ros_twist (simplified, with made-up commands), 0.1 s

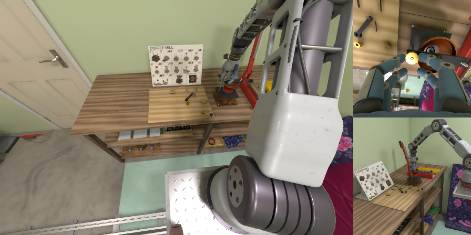R 805 -199 184, -1 0 -100, 18 -98 0, 25, tips 18 -20 147, 18 21 147, -18 18 146, -18 -19 147. Base. Head -6 54. Camera 195 183 672, 58 -6 -81, -10 -99 0

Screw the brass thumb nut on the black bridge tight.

twist: {linear: {x: 0.000, y: 0.000, z: 0.000}, angular: {x: 0.00, y: 0.00, z: 0.00}}
gripper: {position: 0.026}
thumb: {thumb_x: 0.000, thumb_y: 0.000, thumb_z: 0.000}
index: {index_x: 0.000, index_y: 0.025, index_z: 0.002}
middle: {middle_x: 0.000, middle_y: -0.015, middle_z: 0.000}
ring: {ring_x: 0.000, ring_y: 0.015, ring_z: 0.000}
cmd_vel: {linear: {x: 0.000, y: 0.000}, angular: {z: 0.00}}
head: {pan: 0.00, tilt: 0.00}
